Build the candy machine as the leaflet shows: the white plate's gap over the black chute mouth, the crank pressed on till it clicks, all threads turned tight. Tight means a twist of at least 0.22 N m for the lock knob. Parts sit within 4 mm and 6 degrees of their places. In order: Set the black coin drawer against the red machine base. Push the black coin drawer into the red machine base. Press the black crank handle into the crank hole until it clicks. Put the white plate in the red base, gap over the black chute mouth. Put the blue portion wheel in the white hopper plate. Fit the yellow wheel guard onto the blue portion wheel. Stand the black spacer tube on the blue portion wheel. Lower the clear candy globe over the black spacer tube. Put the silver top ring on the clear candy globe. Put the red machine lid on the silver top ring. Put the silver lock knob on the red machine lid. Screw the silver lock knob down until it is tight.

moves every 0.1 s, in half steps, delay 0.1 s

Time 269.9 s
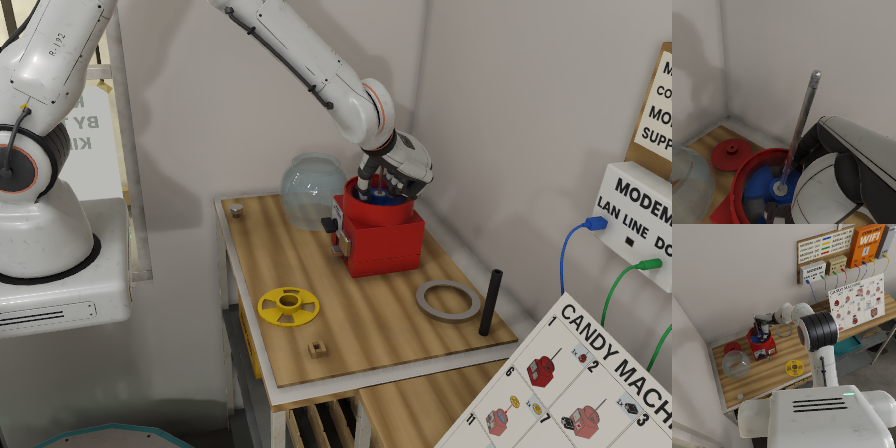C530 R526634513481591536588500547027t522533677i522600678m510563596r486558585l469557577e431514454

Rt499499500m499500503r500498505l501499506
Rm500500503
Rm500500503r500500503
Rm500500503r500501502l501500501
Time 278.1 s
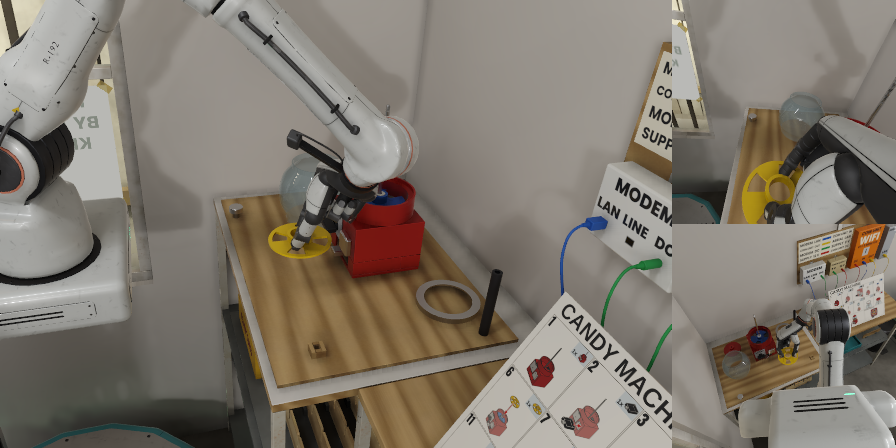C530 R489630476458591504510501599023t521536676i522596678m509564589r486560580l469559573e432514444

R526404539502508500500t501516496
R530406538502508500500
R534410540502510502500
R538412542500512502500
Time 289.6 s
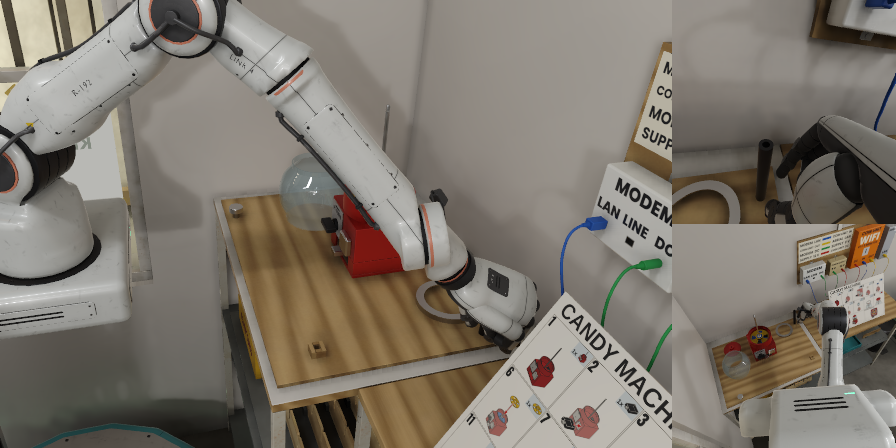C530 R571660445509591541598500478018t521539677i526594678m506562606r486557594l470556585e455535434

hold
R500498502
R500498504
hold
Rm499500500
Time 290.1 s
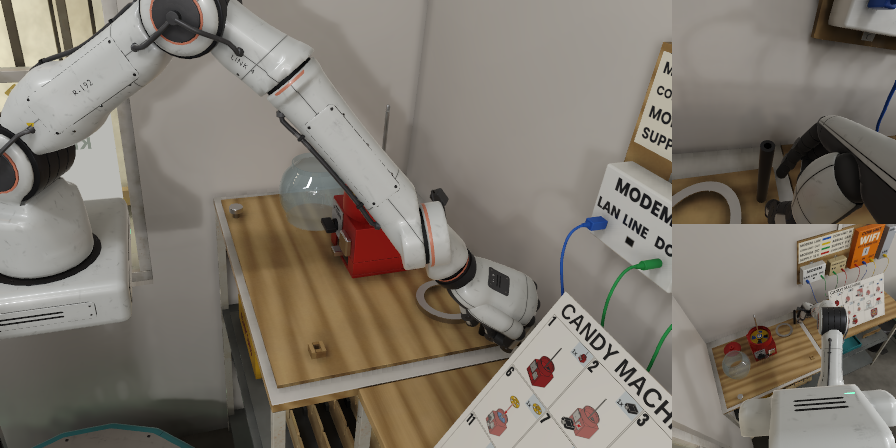C530 R571660446509591541598500478018t521539677i526594678m505562606r486557594l470556585e455535434

hold
Ri501500500
R498500506
R501502516
R501506524m499500500
R501508526
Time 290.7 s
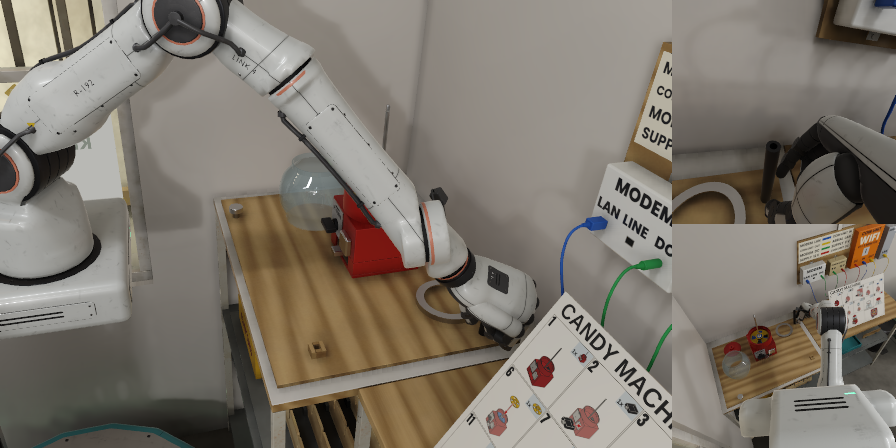C530 R572661449509591541598500479018t521539677i527593678m505562606r486557594l470556585e456535436

R501512522
R501514514i500501500
R500512506
Rm499500500
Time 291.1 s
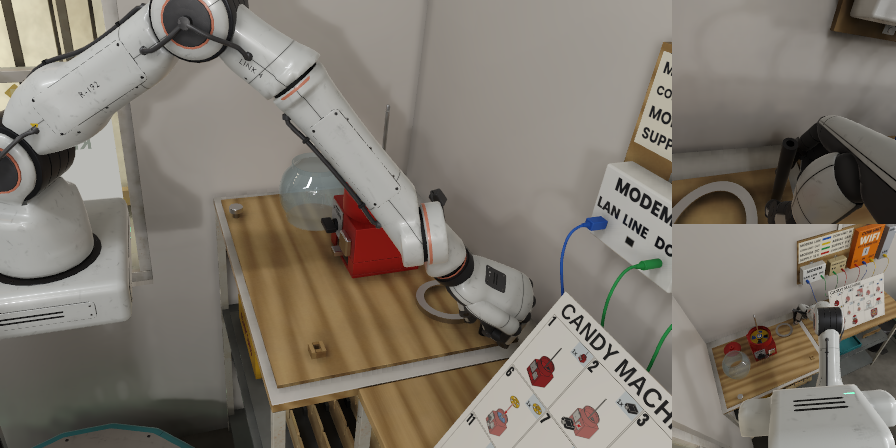C530 R572664452509591541598500478018t521539677i528594678m504562606r486557594l470556585e457537437

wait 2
Ri501500500m499500500
Rt500504500i499501500
Rt500506500i499499500
Rt500506500m499500500
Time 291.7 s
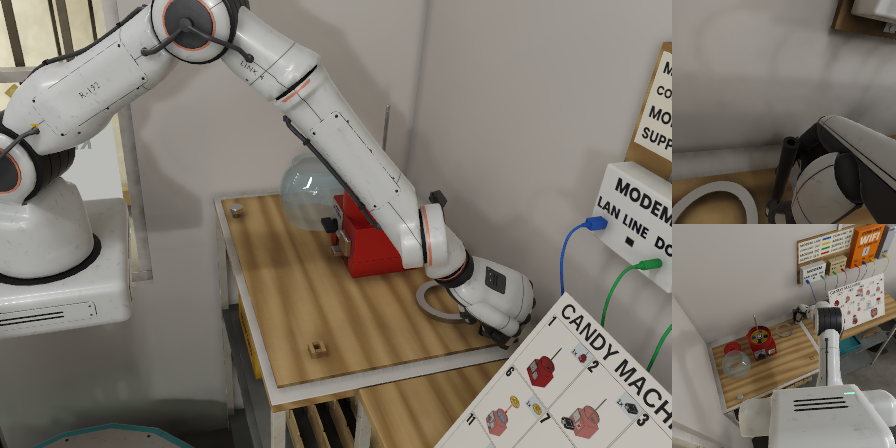C530 R572664452509591541598500478015t522542677i528594678m503562606r486557594l470556585e457537437

Rt500505500i500498500
Rt500505500
Rt499505500m498500500
Rt499505500i500498500
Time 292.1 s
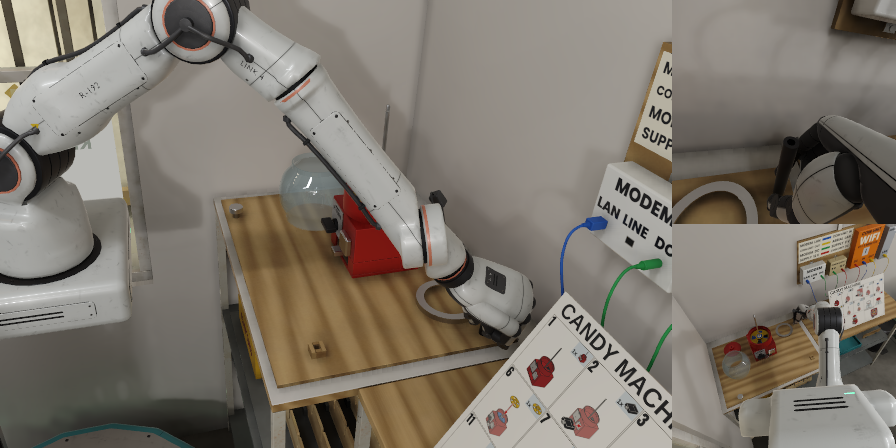C530 R572664452509591541598500478008t522548677i529593678m503562605r486557594l470556585e457537437

Rt500500499
hold
Ri500499499
Rt500499500
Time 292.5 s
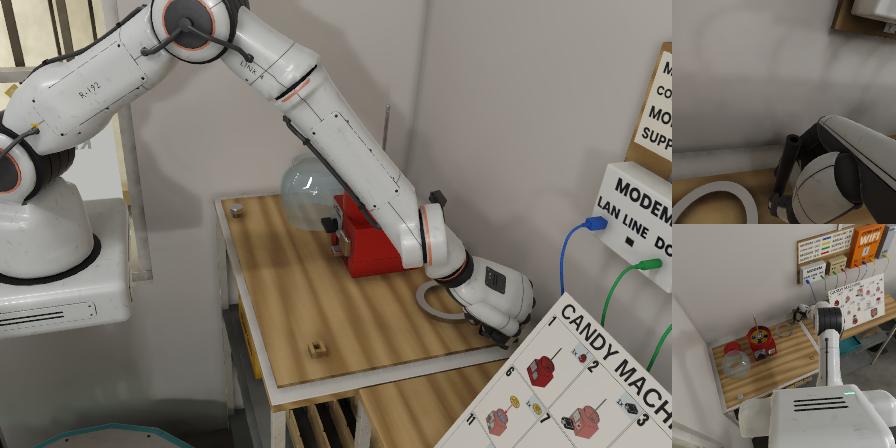C530 R572664452509591541598500478007t521548676i530591678m502561605r486557594l470556585e457537437

Rt500498501
Ri499502500
Rt500499500
hold
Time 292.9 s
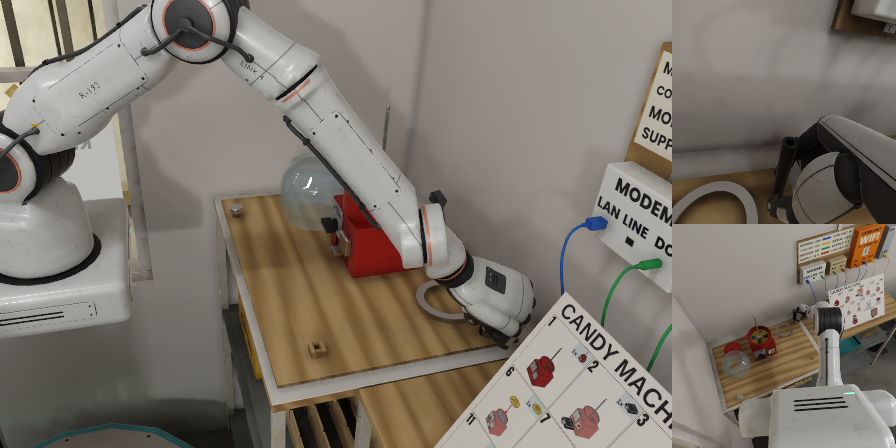C530 R572664452509591541598500478009t521546677i530592678m502561605r486557594l470556585e457537437

Rt500504499i499504500r499500499
Rt501508498i500499499m499500497r499500497l500500498
Rt500504500i499502500m499500500r499500500l500499500
Rt500498500i499502500l500500501
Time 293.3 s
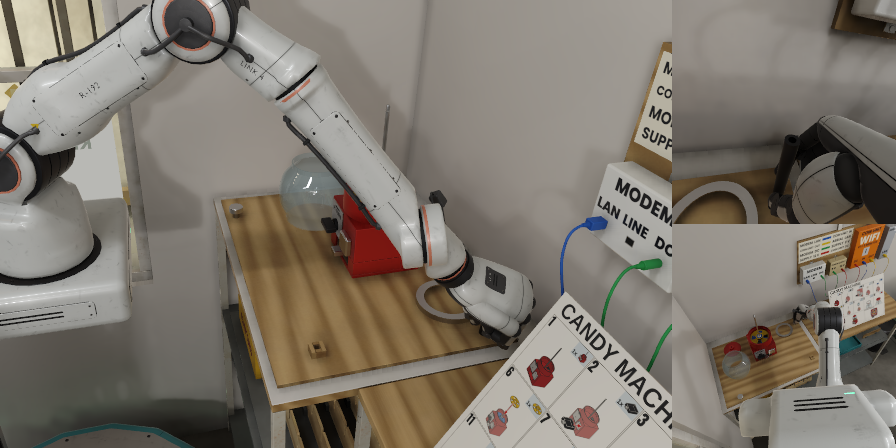C530 R572664452509591541598500479006t521549676i530593677m501561604r485557593l470556583e457537437

Ri499503501r500500501l501500501
Rt500498500i499502500
Rt500499500i499502500
Rt500499500i499501500
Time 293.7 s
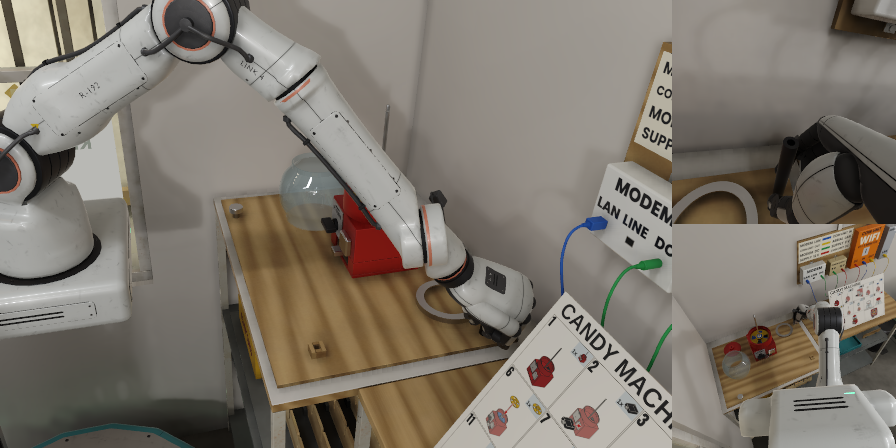C530 R572664452509591541598500478011t521547676i530597678m501561605r485557594l470556585e457537437

Ri499501500
Rt500498500i499501500
hold
Ri499501500
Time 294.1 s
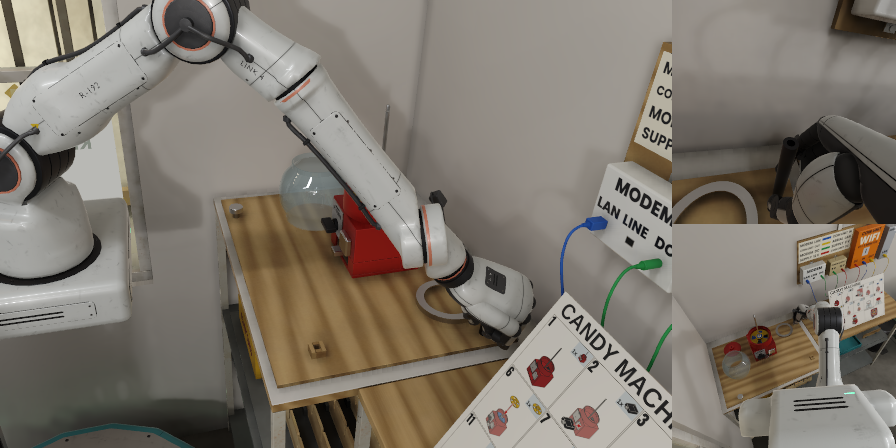C530 R572664452509591541598500478013t521545676i530599678m501561605r485557594l470556585e457537437

Rt500498500i499505500
Rt501504499i500500499m500501499r500500499l500500499
Rt501510497i501493498m500500496r500500496l501500496
Rt502514496i502487497m500499495r500500496
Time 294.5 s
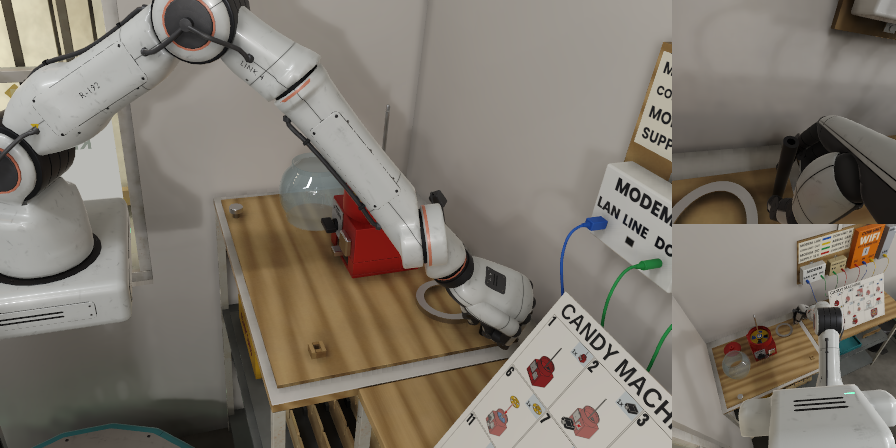C530 R572664452509591541598500478011t522548675i530599677m501561603r485557593l469556583e457537437

Ri501490498m500499495r500500496l502501496
Rm500499495r500501496l501501496
Ri498499500m500499495r500501496
Ri497500500m500500495r499501496l500501497
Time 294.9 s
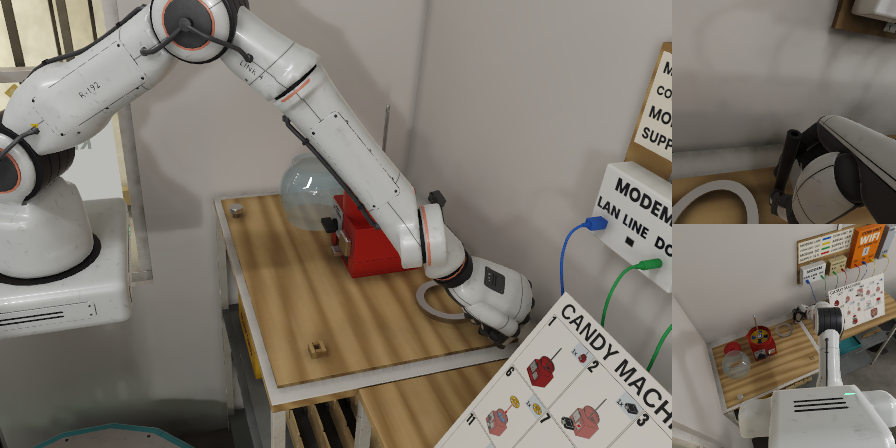C530 R572664452509591541598500479001t522552674i531589675m502560597r485558587l470557578e457537437

Rt500507498i496499500m500500495r499501496l500501497
Ri497499500m500500496r499501496l500501497
Rt500508498i497498500m500501497r500501496l500501497
Rm500501498r500501497l500501497
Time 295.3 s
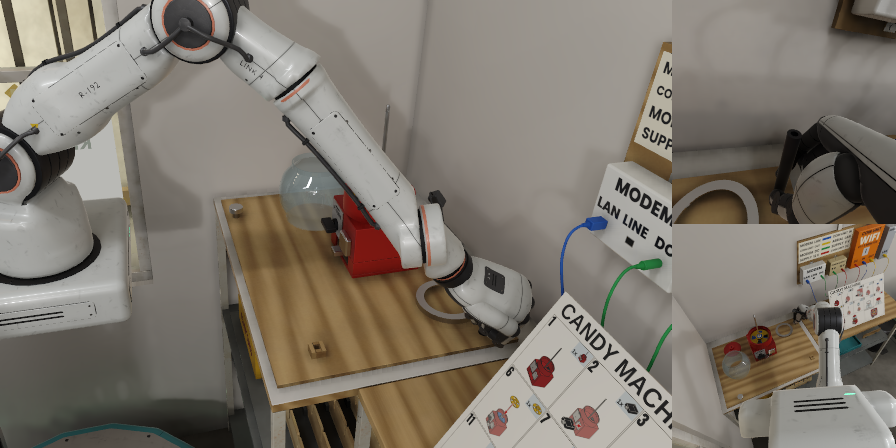C530 R572664452509591541598500479001t522552674i527589675m502560592r485558582l468559574e457537437

Rt501509498i499498500m500502498r500502498
Rt501510498i499497500r500502498
Rm501502499
Ri499497499m502502499r500502499
Rt501511497i499496499m503502499
Rm503501500
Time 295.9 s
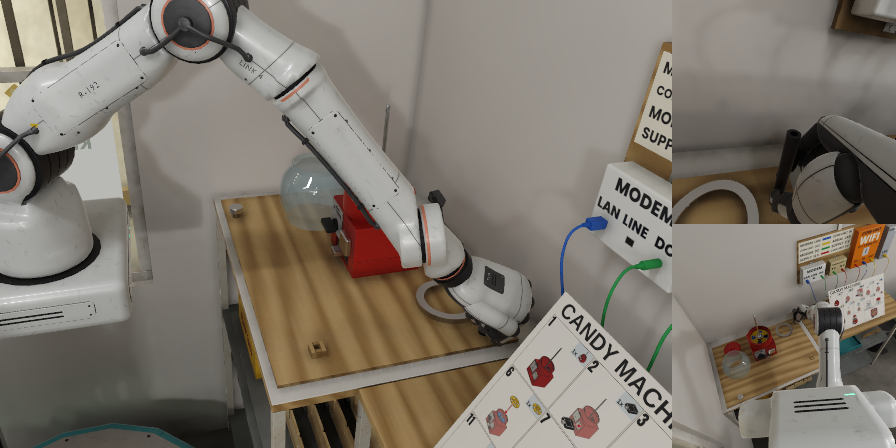C530 R572664452509591541598501479001t522553675i524587676m505563588r485561579l468559572e457537437

hold
Rt501511497m502501500
R502496498
R502480498
R502462500m501500501
R500448500t501512497i500494499
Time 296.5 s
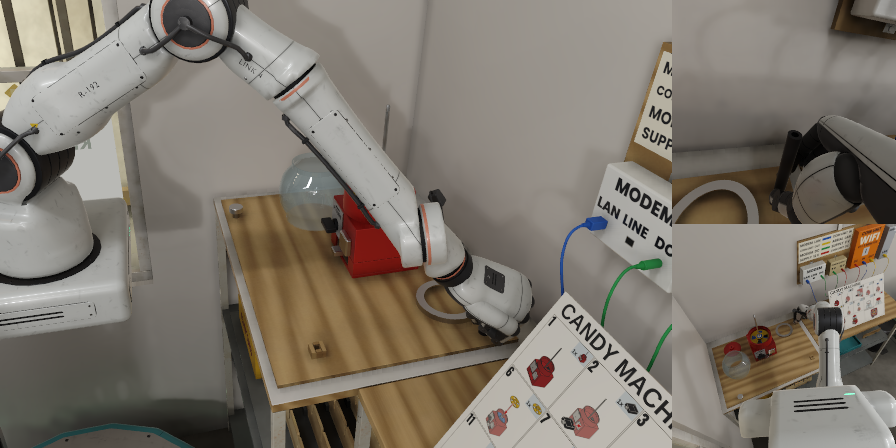C530 R572662452509591541598501478001t522554675i524588676m507564588r485561580l468559572e456535437

R494446504500498500500t500510497i500492498
R487450513500494500500
R479452523500490500500i501489497m501500500r501500500
R470444536500486500500
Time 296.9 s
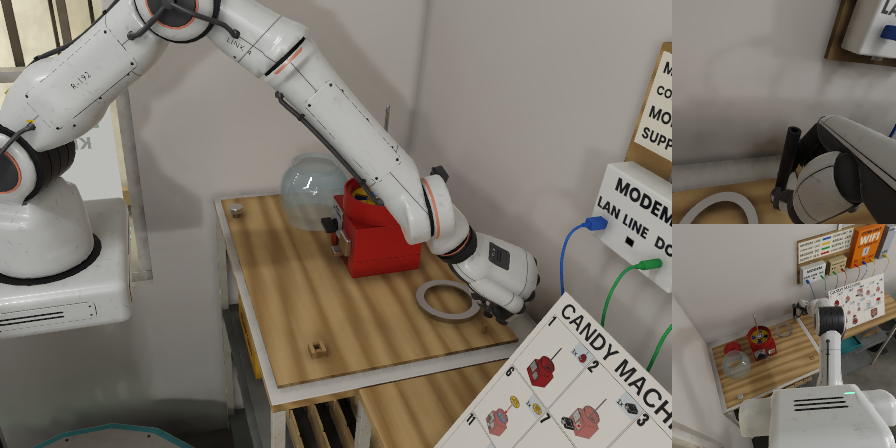C530 R570651454508591541598500481000t521557675i523590677m508564589r485561580l468559572e450529439

R462430546500482500500
R457422554500480500500
R455420555500478502500
R455420555502478502500
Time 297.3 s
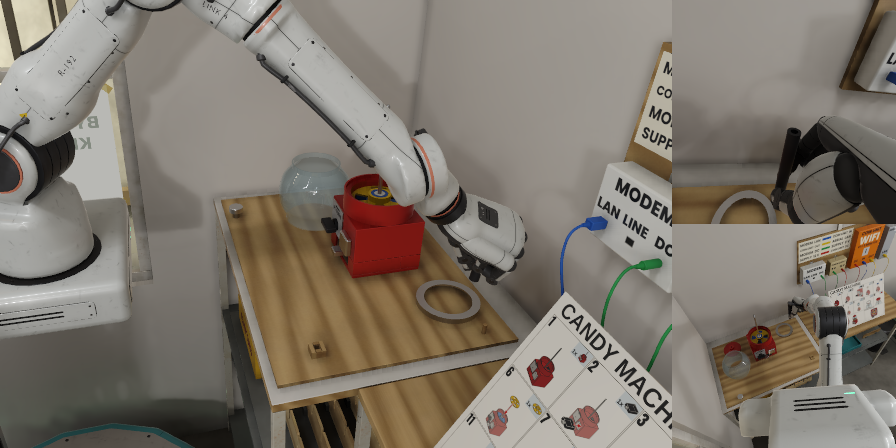C530 R562636464503591542600499494000t521556675i523589677m509564589r486561580l468559572e440520442

R455418557502476502500
R455420557500476502500
R457420556500478502500
R455418557502478502500
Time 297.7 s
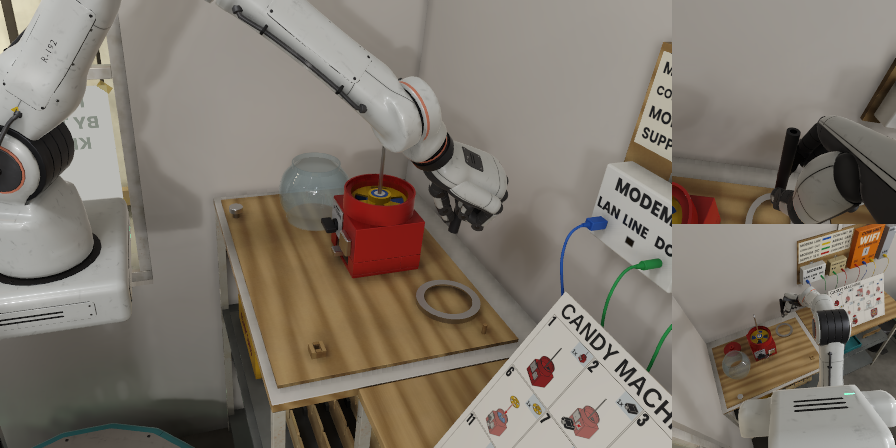C530 R553619476496591541600499510000t521556675i523589677m509564589r486561580l468559572e430513445

R455418555502476502500
R455418557502476502500
R457418556502478502500
R457418556502478502500
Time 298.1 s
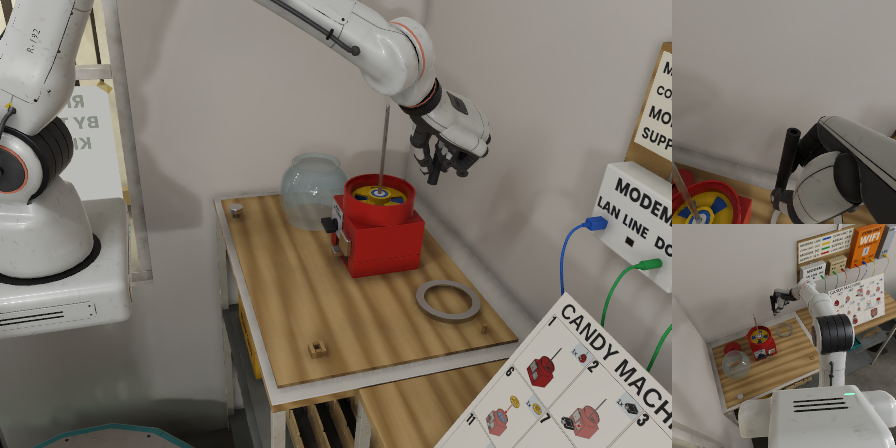C530 R543602488490591540597499526000t521556675i523589677m509564589r486561580l468559572e420508447

R455418557500476502500
R459422552500478502500
R461426550502480502500
R470444538502484502500
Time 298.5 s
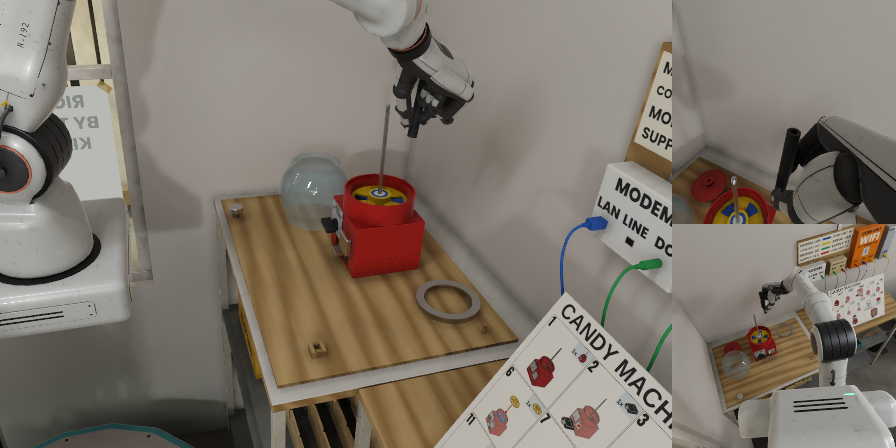C530 R534585500483591538592500540000t521556675i523589677m509564589r486561580l468559572e414506449

R479462525502490502500
R489482511502494502500
hold
Rt500509497l501500500
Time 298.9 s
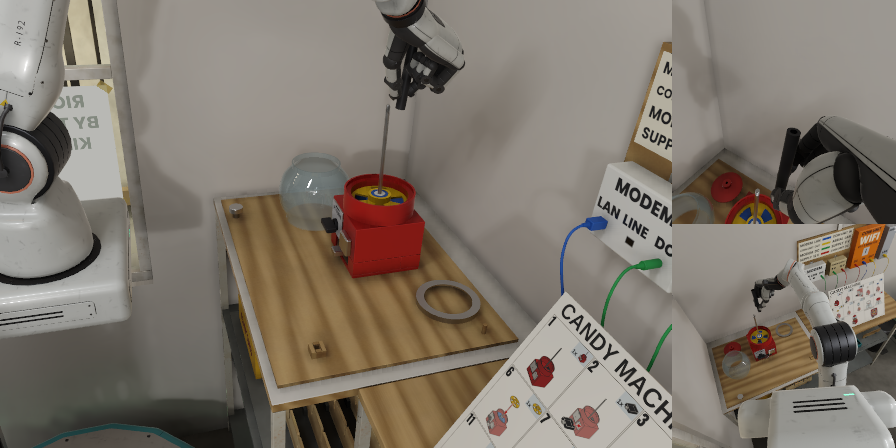C530 R530578504480591537589500546000t521556675i523589677m509564589r486561580l468559572e413506449

hold
hold
hold
hold
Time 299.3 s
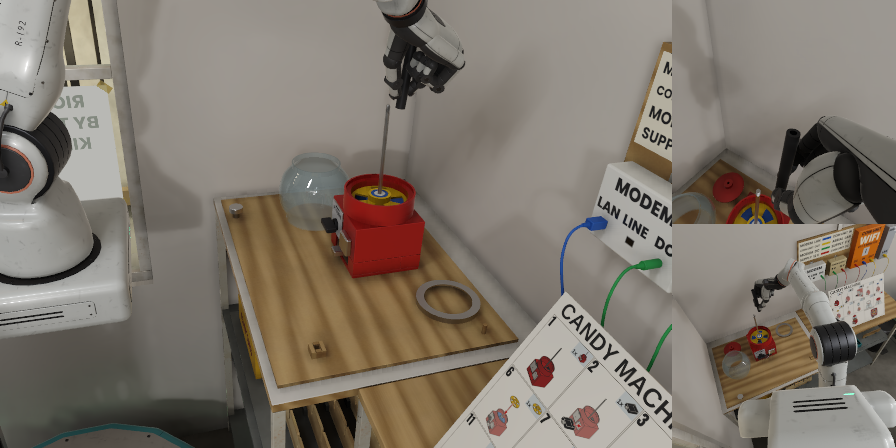C530 R530578504480591537589500547000t519556675i523589677m509564589r486561580l469559572e414506449

R498498498
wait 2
R489498515
R480500531
R478500537502500500500
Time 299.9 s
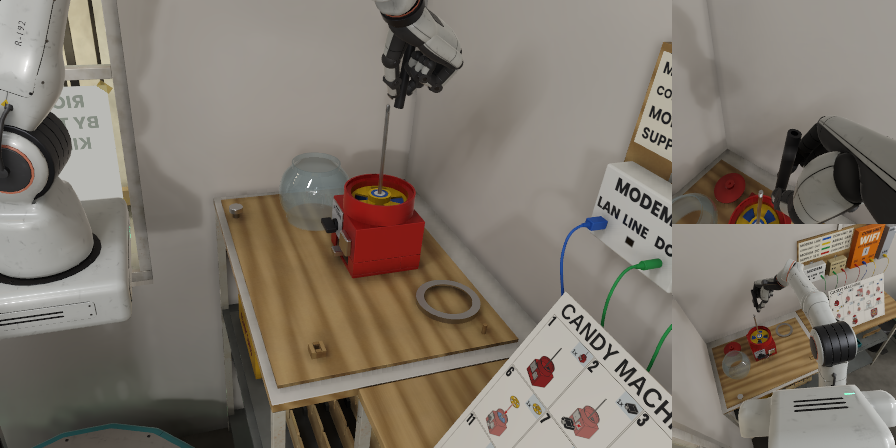C530 R528579508480590537588500547000t519556675i523589677m509564589r486561580l469559572e412505450

R480498533
R487498519
hold
hold
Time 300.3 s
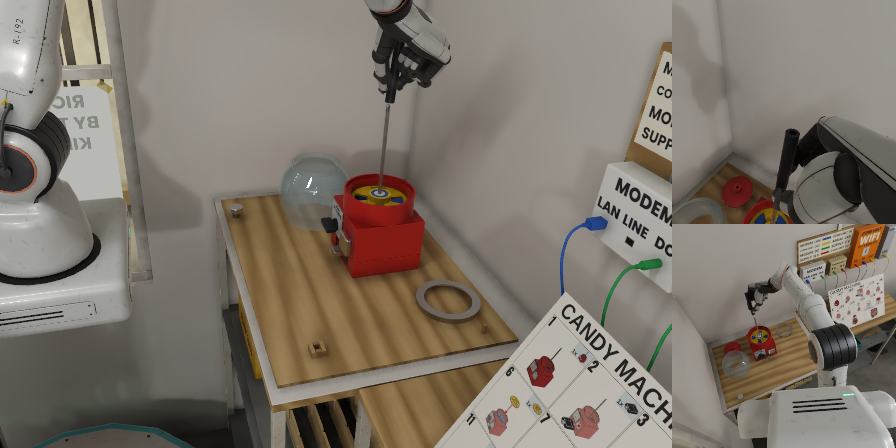C530 R526579513480590538589500546000t519556675i523589677m509564589r486561580l469559572e411505450

hold
R498500498
R496502498
R496504498
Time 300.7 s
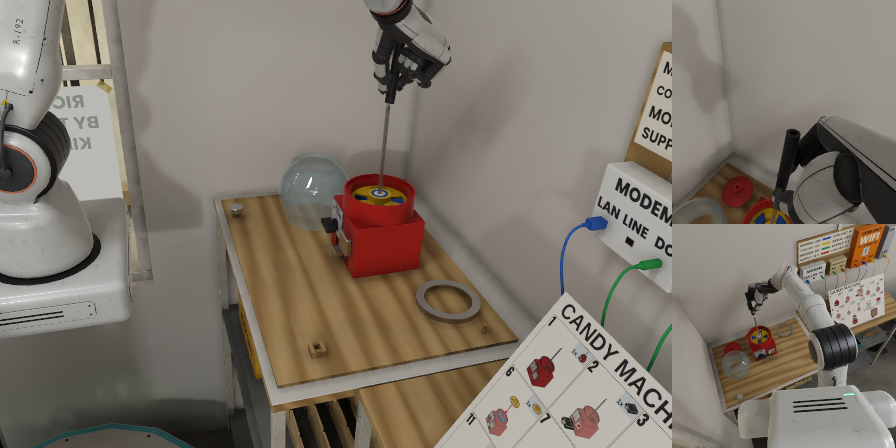C530 R526579512480590538589500546000t519556675i523589677m509564589r486561580l469559572e411505450

R496504498502500498500
R498506498
R498506498
R498506498
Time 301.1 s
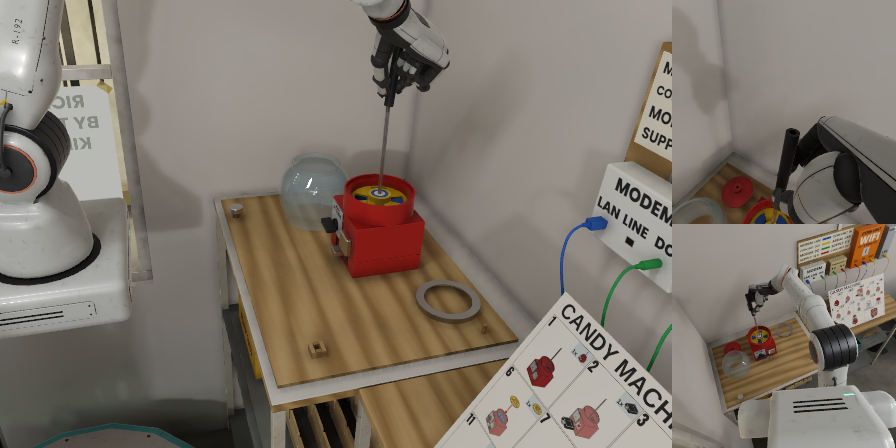C530 R525581512480590539589499546000t519556675i523589677m509564589r486561580l469559572e410505450

R498506498
hold
hold
hold
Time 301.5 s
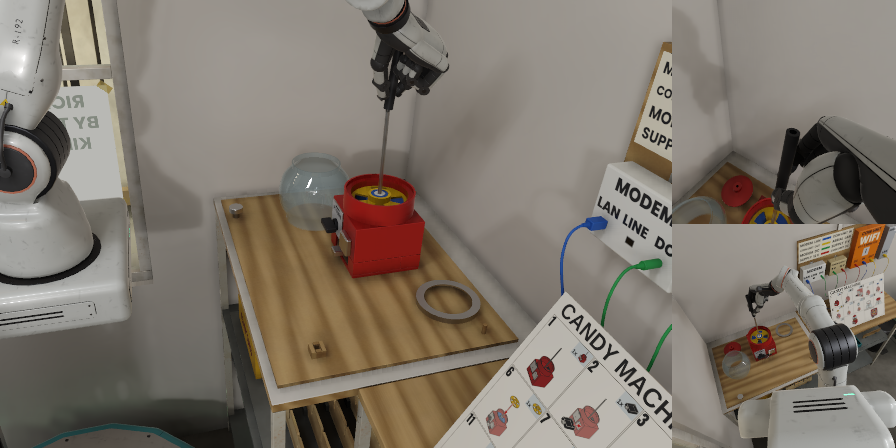C530 R525582512480590539589499546000t519556675i523589677m509564589r486561580l469559572e411505450

R498504498
R498510500
R498512500
R498508498
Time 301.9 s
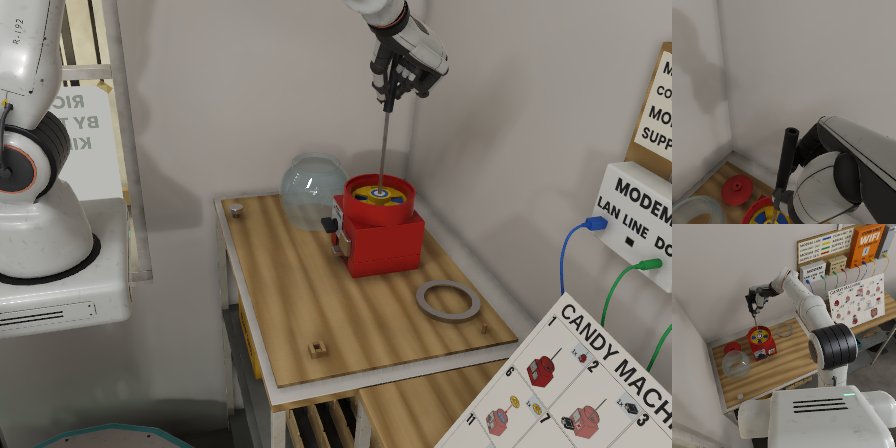C530 R525584512480590539589499546000t519556675i523589677m509564589r486561580l469559572e411505450

R498506498
R500504500
R500502500
hold
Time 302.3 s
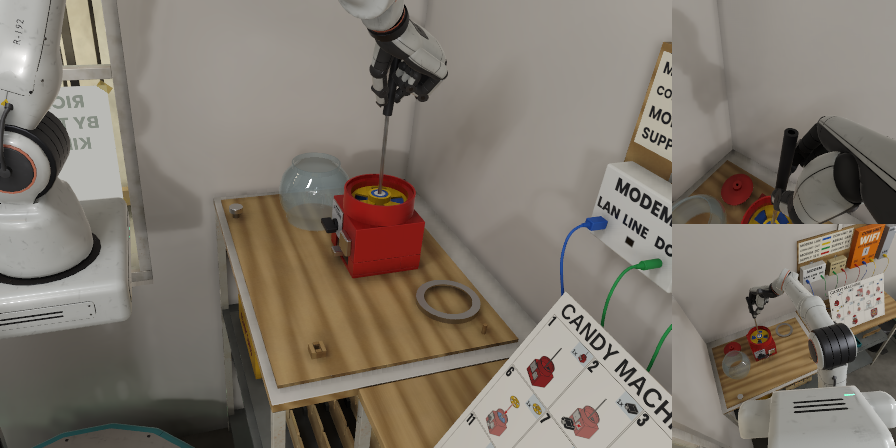C530 R525585512480590539589499546000t519555675i523588676m509564589r486561580l469559572e411505450

hold
hold
R498518500498500500500
R498542500
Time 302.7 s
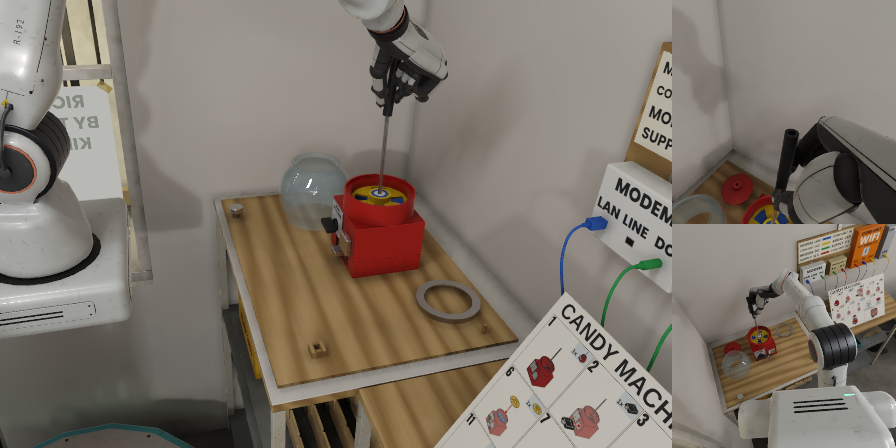C530 R525586512480590538589500546000t519555675i523588676m509564589r486561580l469559572e412505451

R500570500
R500586500
R500594500t503512497
R500590500
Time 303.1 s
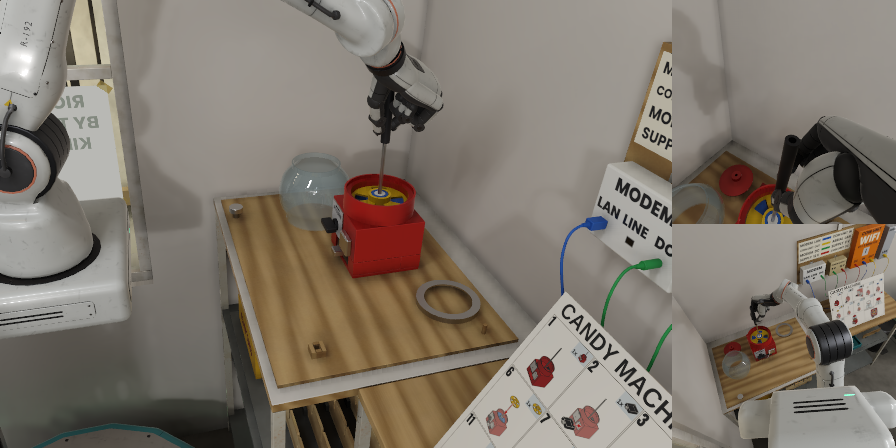C530 R525604512480590538588500547000t519554676i523586676m509564589r486561580l469559572e417507452

R500572500
R498552500t502513496i501493498
R498538500
R498536500
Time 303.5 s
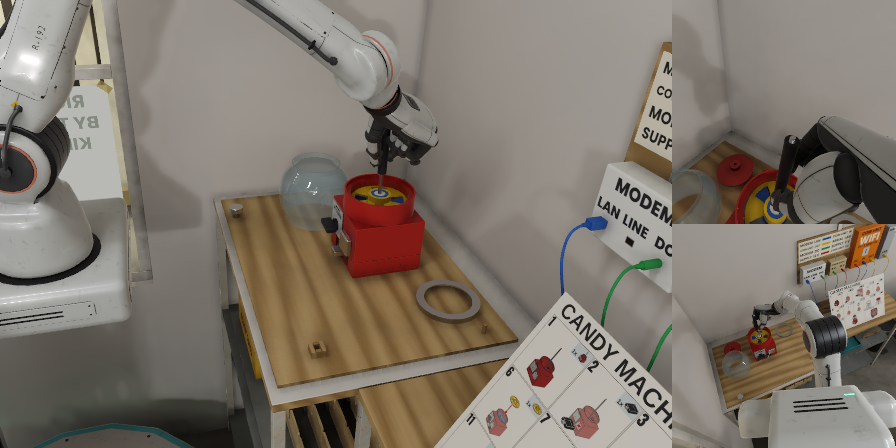C530 R525617512480590538588500547000t519554676i523586676m509564589r486561580l469559572e423509452

R500534500
R500534500
R500532500
R498524500
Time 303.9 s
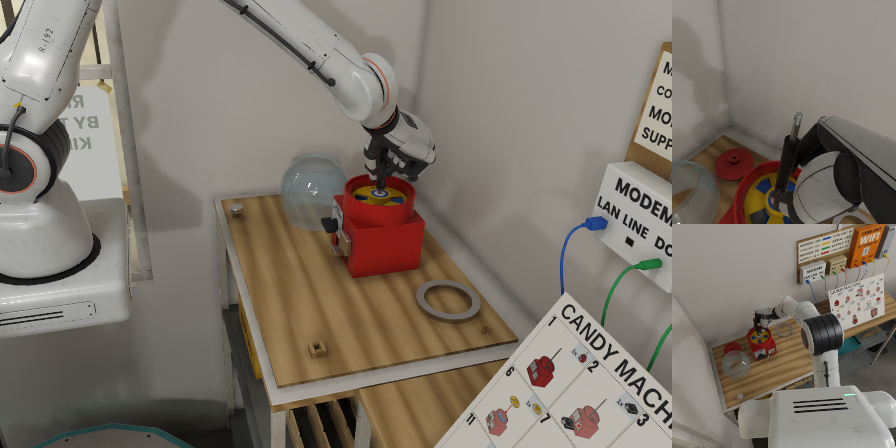C530 R525625512480590538588500547000t519554676i523586676m509564589r486561580l469559572e426511453

R498514500
hold
hold
Rt501510497i500495499
Rt500503499i500498499
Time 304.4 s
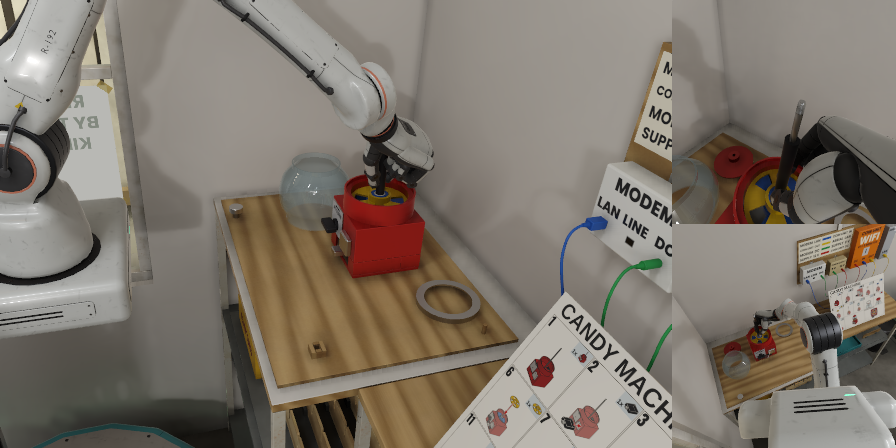C530 R525626512480590538589500546000t520554676i523586676m509564589r486561580l469559572e427511453

Rt500499500i500501500
Rt500499500i500501500
Rt500498500i500502500
Rt500498500i500503500
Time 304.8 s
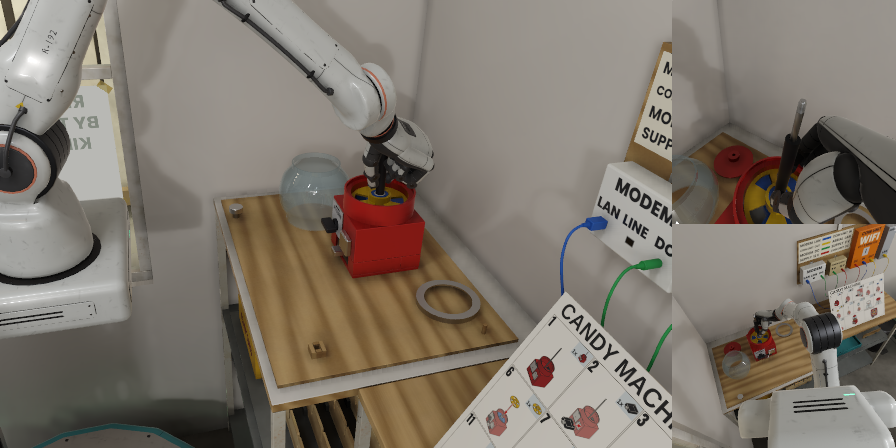C530 R525627512480590538589500546003t520552676i523588676m509564589r486561580l469559572e427512453

Rt501493500i500507501m500499502r500499502l500499502
Rt501487500i499508501m500499508r500500505
Rt501489500m500499508r500499506l501497507
Rt501493500i499502501m500500509r500499504l501499504
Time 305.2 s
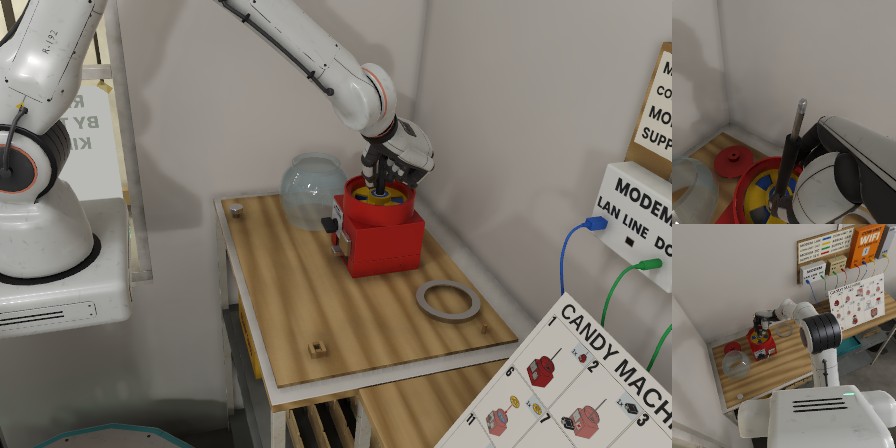C530 R525627512480590538589500546016t520542676i523596677m509563594r486561583l468558574e427512453

Ri499499501m500499507r500496506l501498507
Ri499498501m500498506r500497505l501499506
Rm500499505r500498506
hold
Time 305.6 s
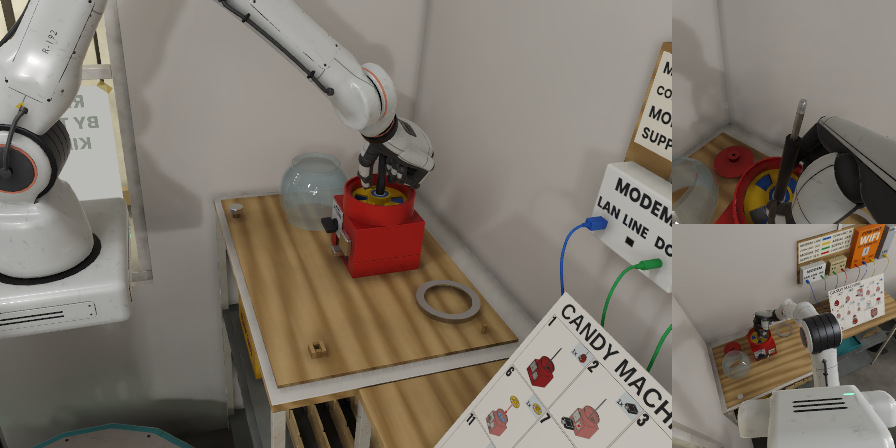C530 R525627512480590538589500546019t521538676i522596678m509561603r486557590l470556583e427512453

Rr500500503l500500501
R500496496t500497501i500502500
R507492482t500491501i500508500
R516486465t501486500i500513500
